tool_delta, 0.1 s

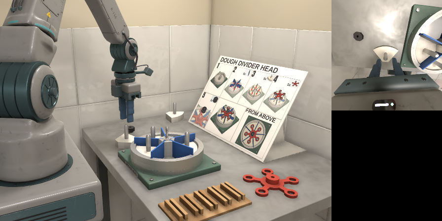R -130 335 1009, 0 100 0, 62 0 -78, 32. Base. Camera 1257, 0 30 96, 100 0 0

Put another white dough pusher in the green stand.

R500498504501499500500 B500500500
